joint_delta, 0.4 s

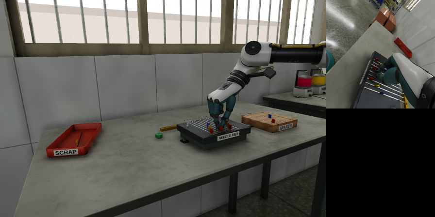R joints -7 43 104 72 -63 -48, 389 -334 61, 5 6 -100, 64 77 8, 0, tips 15 40 124, 16 56 125, 6 45 63, -10 43 56, -22 42 51. Torso joints 435. Base. Camera 238 292 267, 49 -84 -23, -87 -49 -4

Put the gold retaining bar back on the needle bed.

R500500500500500500505t500492500i499506500m500498508r500497507l500498506 B500500500
